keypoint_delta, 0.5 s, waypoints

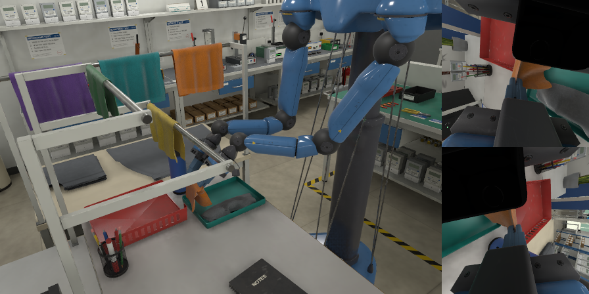R -161 688 1151, -58 68 -44, -58 -73 -36, 4. L -112 689 1064, -70 68 -23, 59 73 35, 2. Base. Camera 834, -2 45 89, 100 5 0

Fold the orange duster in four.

R500499500498498499503505502 L499499499500499500505506503 B500501499
